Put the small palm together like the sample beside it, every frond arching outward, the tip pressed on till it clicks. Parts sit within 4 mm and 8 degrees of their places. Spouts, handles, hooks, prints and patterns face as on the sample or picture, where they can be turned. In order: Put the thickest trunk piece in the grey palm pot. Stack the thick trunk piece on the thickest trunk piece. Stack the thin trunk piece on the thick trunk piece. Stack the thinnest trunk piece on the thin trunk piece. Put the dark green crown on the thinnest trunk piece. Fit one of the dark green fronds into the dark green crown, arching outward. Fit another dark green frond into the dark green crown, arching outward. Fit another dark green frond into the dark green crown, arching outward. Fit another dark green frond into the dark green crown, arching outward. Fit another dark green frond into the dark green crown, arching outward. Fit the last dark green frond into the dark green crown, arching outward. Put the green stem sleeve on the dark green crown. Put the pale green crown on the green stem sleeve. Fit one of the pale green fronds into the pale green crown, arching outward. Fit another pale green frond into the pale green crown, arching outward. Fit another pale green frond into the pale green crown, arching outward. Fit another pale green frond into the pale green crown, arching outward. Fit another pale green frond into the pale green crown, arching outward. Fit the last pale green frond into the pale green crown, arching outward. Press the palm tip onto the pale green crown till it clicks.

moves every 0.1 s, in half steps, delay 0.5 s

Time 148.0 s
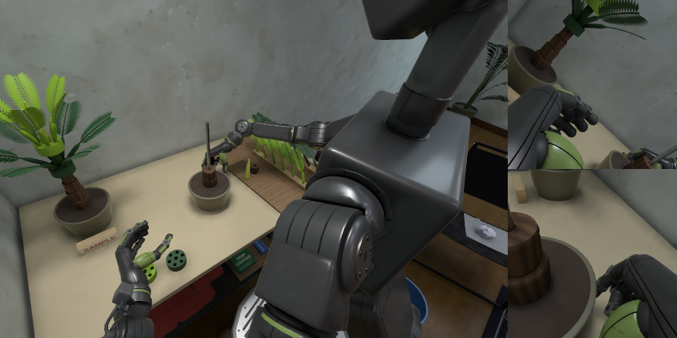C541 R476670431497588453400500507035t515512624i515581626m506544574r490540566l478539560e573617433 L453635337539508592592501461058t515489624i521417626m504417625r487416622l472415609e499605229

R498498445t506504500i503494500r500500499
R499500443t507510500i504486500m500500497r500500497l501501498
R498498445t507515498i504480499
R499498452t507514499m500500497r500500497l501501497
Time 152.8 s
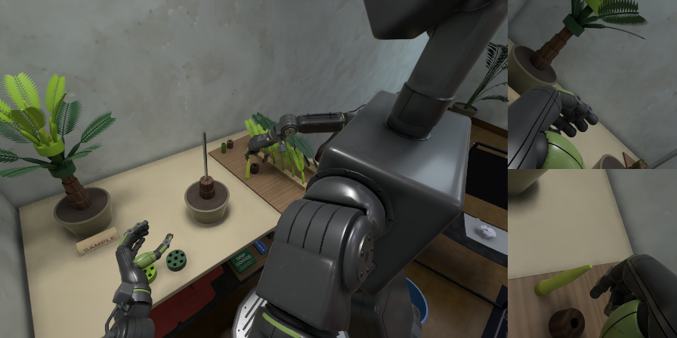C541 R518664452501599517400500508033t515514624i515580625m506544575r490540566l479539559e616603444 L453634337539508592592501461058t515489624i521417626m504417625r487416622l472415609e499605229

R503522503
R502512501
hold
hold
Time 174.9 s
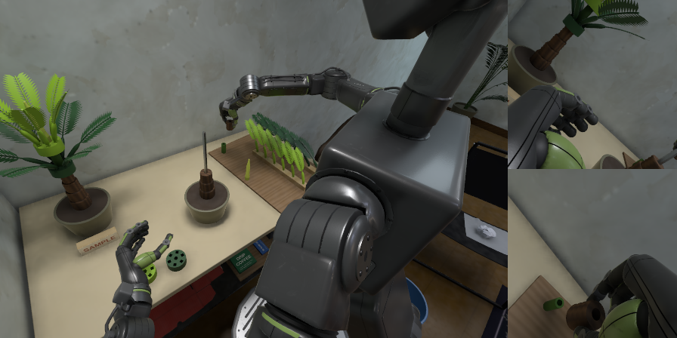C541 R488630468511598514422500563013t516528624i515567625m507545563r490542556l478542551e578577455 L453634337539508592592501461058t515489624i521417626m504417625r487416622l472415609e499605229

R468420418500484500500
R468422418500484500500e445458476
R470424419500486500500e445456472
R471426422500488500500e443454465
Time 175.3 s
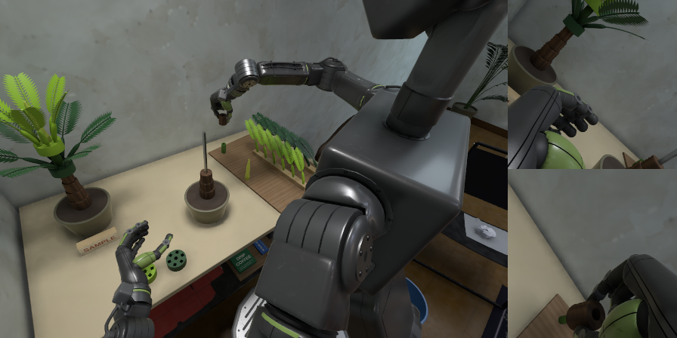C541 R482613449509598515415500553013t516528624i515567625m507545563r490542556l478542551e571569454 L453634337539508592592501461058t515489624i521417626m504417625r487416622l472415609e499605229

R477438431498490499500
R483446443
R490460458500498500500
R494478473500498500500
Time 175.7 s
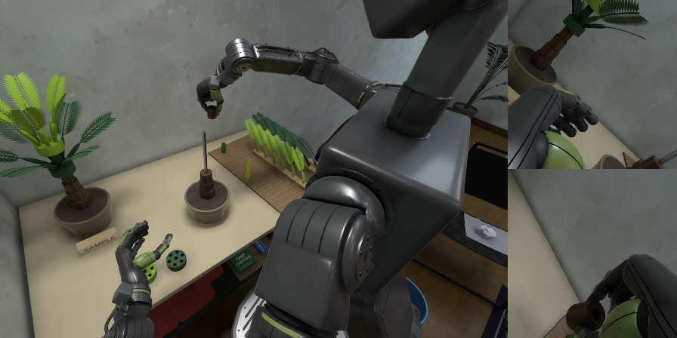C541 R474596431507598516410500543013t516528624i515567625m507545563r490542556l478542551e559562450 L453634337539508592592501461058t515489624i521417626m504417625r487416622l472415609e499604229

R498488488
hold
hold
hold
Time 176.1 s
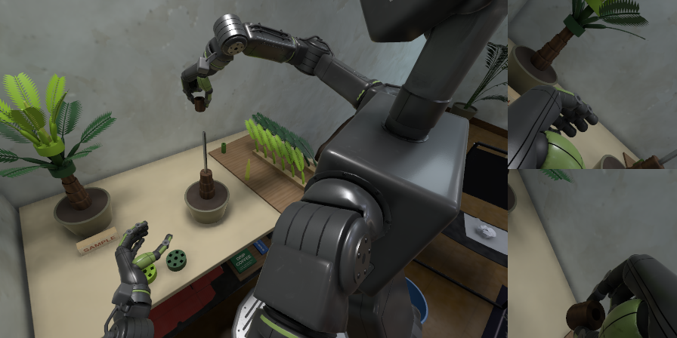C541 R468582415507598516407500536013t516528624i515567625m507545563r490542556l478542551e549553443 L453634337539508592592501461058t515489624i521417626m504417625r487416622l472415609e499605229

hold
R507498488
R516498474
R521500466
R523504462
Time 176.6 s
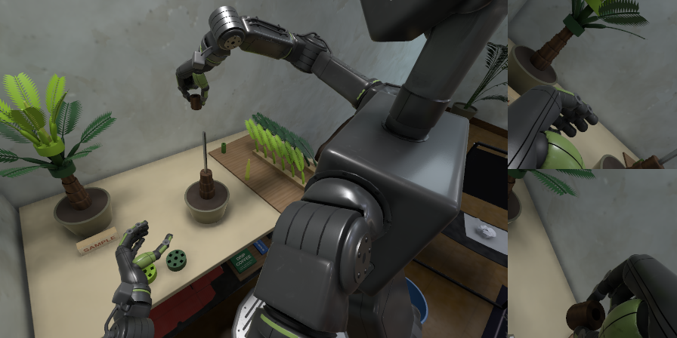C541 R467579411507598516407501536013t516528624i515567625m507545563r490542556l478542551e546551440 L453635337539508592592501461058t515489624i521417626m504417625r487416622l472415609e499605229

R521510461
R522516464
R518526473
R512534483
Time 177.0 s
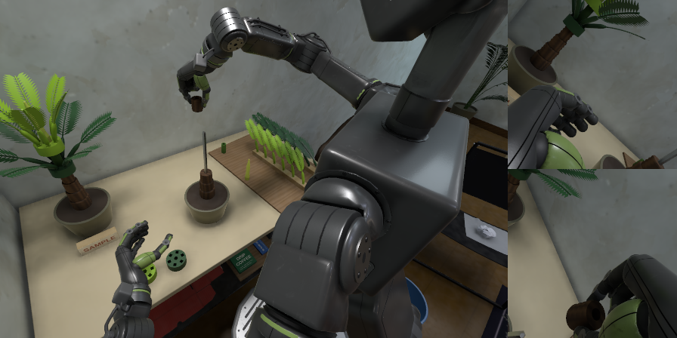C541 R469580408507598516407500536013t516528624i515567625m507545563r490542556l478542551e546551440 L453635337539508592592501461058t515489624i521417626m504417625r487416622l472415609e499605229

R508532492
R506526496
hold
R503502499
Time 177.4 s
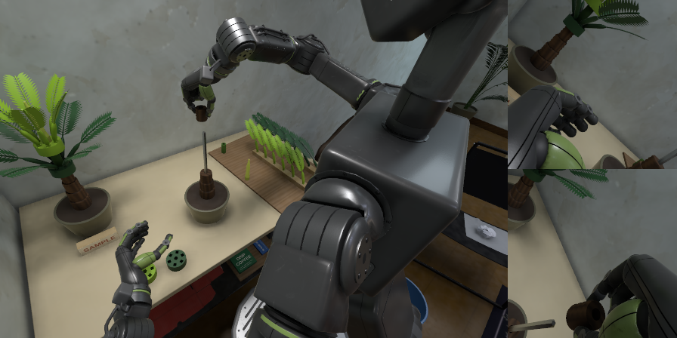C541 R472582400506598516407500536013t516528624i515567625m507545563r490542556l478542551e544552439 L453635337539508592592501461058t515489624i521417626m504417625r487416622l472415609e499605229

hold
hold
R504498502
R504502502502500501500
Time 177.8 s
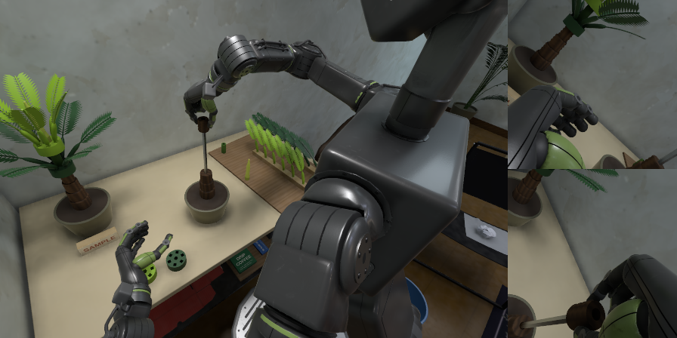C541 R474589398507598516407500536013t516528624i515567625m507545563r490542556l478542551e543556439 L453635337539508592592501461058t515489624i521417626m504417625r487416622l472415609e499605229

R504508502
R504510502
R504508502
R502508501
R502510501
R504510502
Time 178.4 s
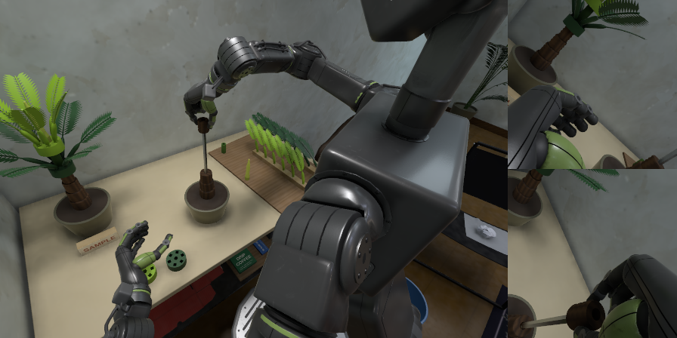C541 R474590398507598516407500536013t516528624i515567625m507545563r490542556l478542551e543556439 L453635337539508592592501461058t515489624i521417626m504417625r487416622l472415609e499605229

R504508502
R504508502
R504510500
hold
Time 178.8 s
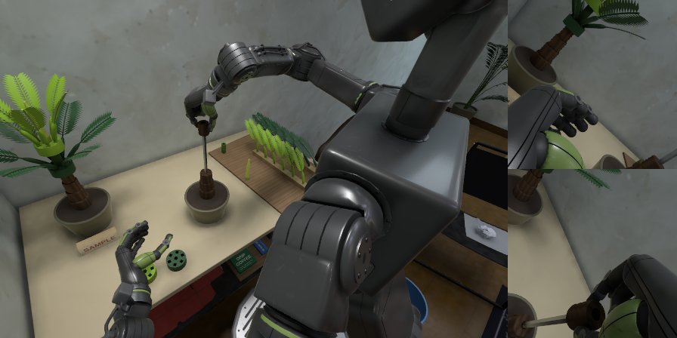C541 R474592398506598517407500536013t516528624i515567625m507545563r490542556l478542551e543557439 L453635337539508592592501461058t515489624i521417626m504417625r487416622l472415609e499605229

R502500501
hold
hold
Ri501488497
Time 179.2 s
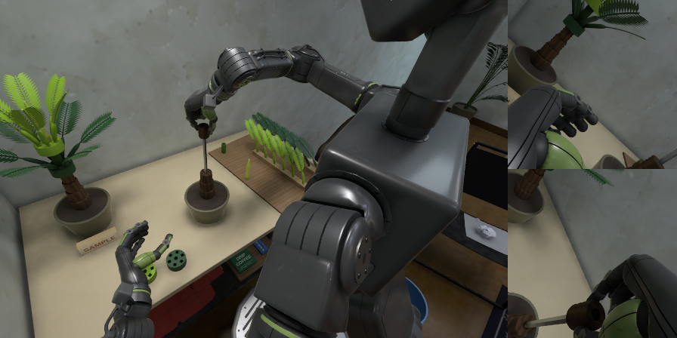C541 R474595398506598517407500536013t516528624i515567625m507545563r490542556l478542551e543559439 L453635337539508592592501461058t515489624i521417626m504417625r487416622l472415609e499605229

R504498502497500503500t500511498i501489498
R504500502491500505500t500509498i501490498
R506502502484500506500t500508498i501491498
R505502504480500506500i501492498
R504504506476502509500t500508498
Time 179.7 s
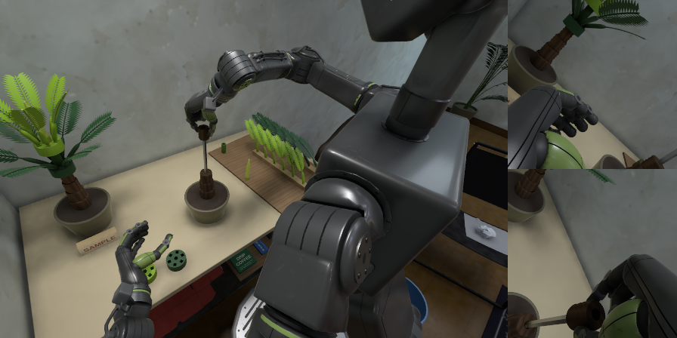C541 R474596398506598517407500536013t516528624i515567625m507545563r490542556l478542551e543559439 L453635337539508592592501461058t515489624i521417626m504417625r487416622l472415609e499605229

R507506505471502511500t500507498i501493498
R507508505468502512500
R505514504468502512500
R505530504470500513500r499500500
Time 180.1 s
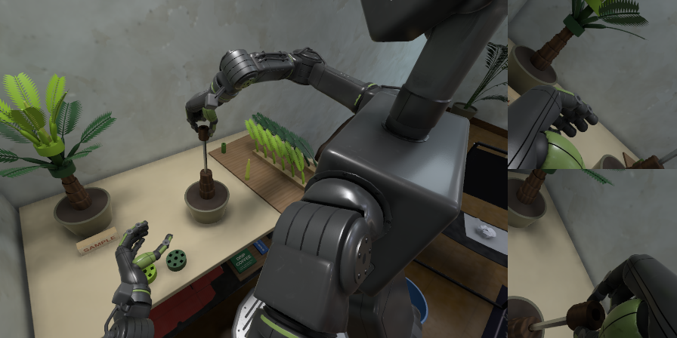C541 R474596398504599512407499536013t515528624i515567625m507545563r490542556l478542551e546562441 L453635337539508592592501461058t515489624i521417626m504417625r487416622l472415609e499605229

R507544505470500513500i501493499m500500501
R504550506474502510500r500500501l501500501
R505550504482502507500
R504554502489500504500
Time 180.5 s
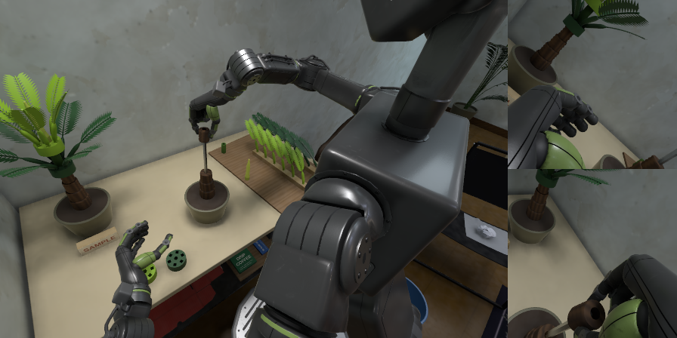C541 R474598398496599490407500537014t515528624i515567625m507545563r490542556l478542551e553569446 L453635337539508592592501461058t515489624i521417626m504417625r487416622l472415609e499605229

R502562501
R502564501
R503560499
R504550500
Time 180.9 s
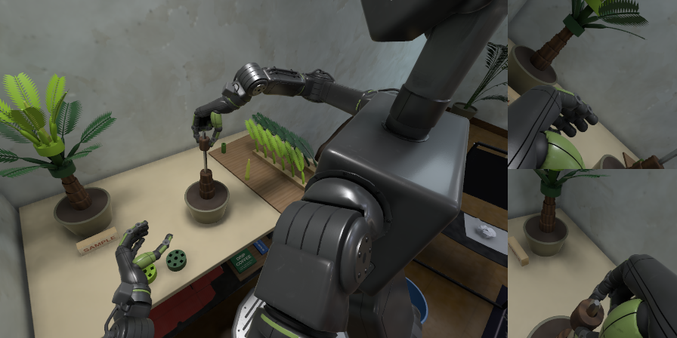C541 R474607399487594469407500538014t515527624i515567625m507545564r490542556l478542551e563581450 L453635337539508592592501461058t515489624i521417626m504417625r487416622l472415609e499605229

R504536500
R502524501
R502516501
R503508499
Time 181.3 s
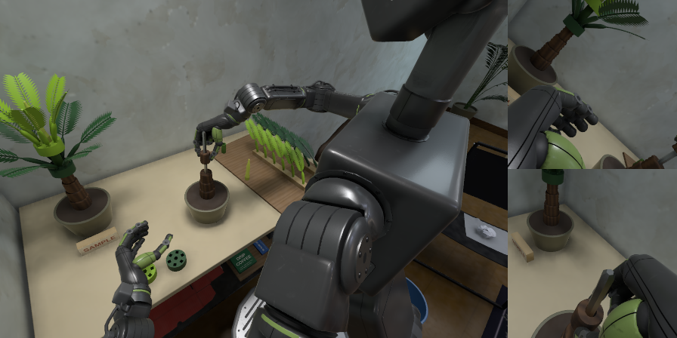C541 R474620399485592465407500538014t515527624i515567625m507545564r490542557l479542552e567589449 L453635337539508592592501461058t515489624i521417626m504417625r487416622l472415609e499605229

hold
hold
R504502502t501504499i501496499 L495508491497498501500
Rt500501500i500499500 L489520480492494503500
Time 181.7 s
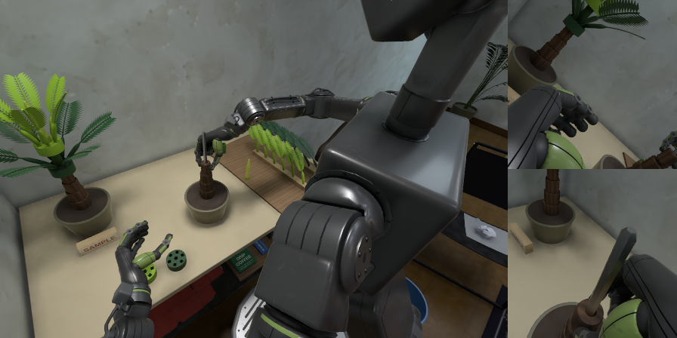C541 R474629399485592465407500538014t515527624i515567625m507545564r490542557l479542552e569594448 L453635337539508592592501461058t515489624i521417626m504417625r487416622l472415609e499605229

Rt500498500i500502500 L482532471484486506500
R504498502t500496500i500504500 L479542463477478508500
R507486505t500490500i500510500m500499502r500499502l500499501 L474550454470472509500
R507472509t500479500i500521500m500499505r500499504 L471554451464470508500
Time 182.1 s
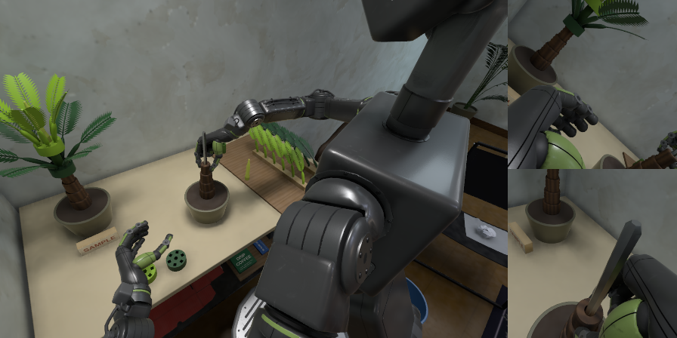C541 R474630399485592465407499538014t515528624i515567625m507545564r490542557l479542552e569594448 L453635337539508592592501461058t515489624i521417626m504417625r487416622l472415609e498605229

R508466512i500517500m500500506l501497503 L469556450463468506500
R507466514m500500506l500499503 L469556452463470504500
R507466514m500500505r500500502 L473550458469474502500
R508466512m500499504r500500502l500500502 L476542465476478500500
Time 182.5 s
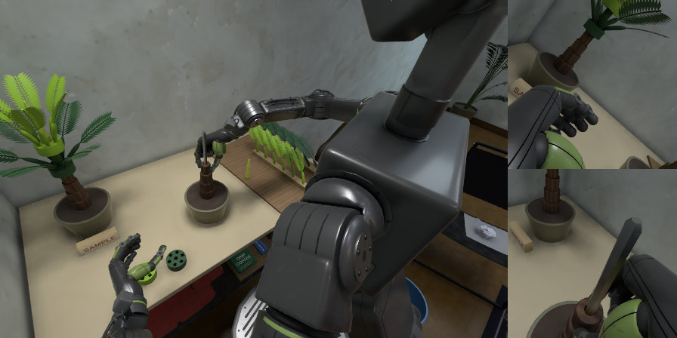C541 R474630399486592465407500538017t515525624i515569625m507545564r490542557l479542552e569594448 L448642331529519594595501470058t515489624i521417626m504417625r487416622l472415609e502604227

R507464509 L483532475483486499500
R507462509r500500502l500500502e501474507 L490520483491492500500
R507448505r500500502l500500502e497466507 L495508491
R503432497
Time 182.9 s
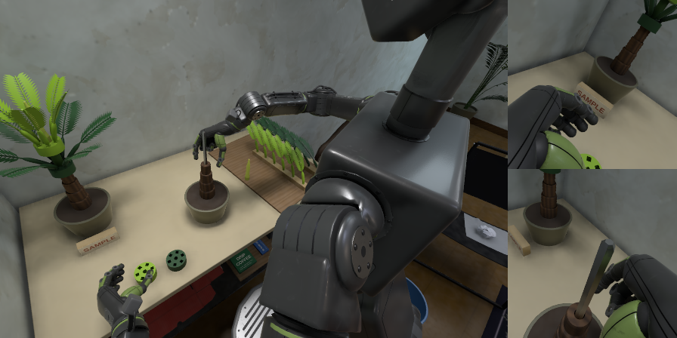C541 R475624401485592465407500538045t515506624i515588625m507544570r490541561l479539555e570591449 L440656320506546589600500493058t515489624i521417626m504417625r487416622l472415609e507604225

R495420476r500500502l500500502
R483414453r500499501
R469430430
R461456413r500499501
